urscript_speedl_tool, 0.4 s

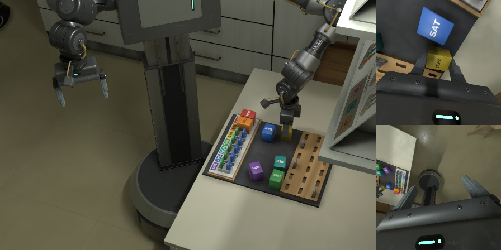R -368 1085 1187, 0 100 0, -98 0 -22, 110. L 256 1555 1476, 0 100 0, 23 0 97, 51. Base. Camera 1606, -5 71 70, 100 7 0

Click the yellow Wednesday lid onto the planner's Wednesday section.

speedl(in_tool([0.000, 0.000, 0.000, 0.00, 0.00, 0.00]), a=5) # right
rq_move(0) # right
speedl(in_tool([0.000, 0.000, -0.023, 0.00, 0.00, 0.00]), a=5) # left
rq_move(163) # left
set_base([0.000, 0.000, 0.000])
